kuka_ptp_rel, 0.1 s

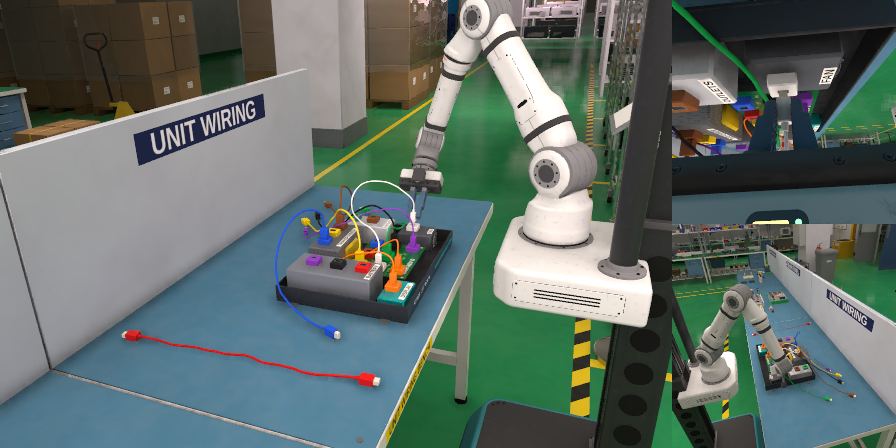R joints 31 32 126 44 57 -158, 419 -67 93, 0 68 -74, -100 -1 -1, 13. Torso joints 495. Base. Camera 25 1320 636, 38 -85 -37, -92 -40 -4

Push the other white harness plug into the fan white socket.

PTP_REL {A1 0.01, A2 0.25, A3 -0.03, A4 0.08, A5 -0.15, A6 -0.17}
GRIP(0.0)
